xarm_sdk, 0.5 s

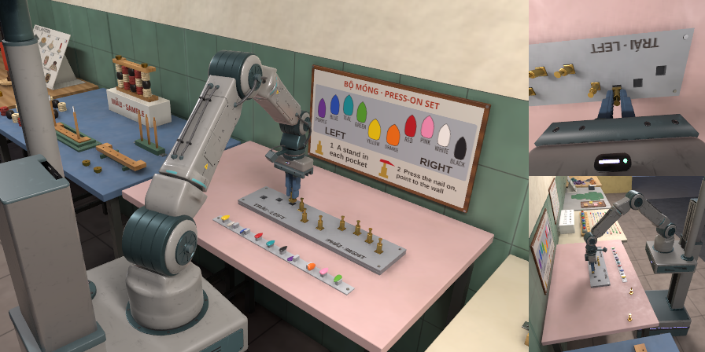R 598 224 873, 0 -1 -100, -13 99 -1, 12. Base. Camera -279 -731 1581, 56 69 -45, 78 -63 1
arm.set_servo_cartesian([598.2, 223.7, 872.6, -179.7, 0.1, -172.4])
arm.set_gripper_position(93)
base.move(0.0, 0.0, 0.0)

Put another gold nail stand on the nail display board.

arm.set_servo_cartesian([597.6, 224.5, 860.8, -179.9, -0.1, -173.2])
arm.set_gripper_position(0)
base.move(0.1, 0.0, 0.0)
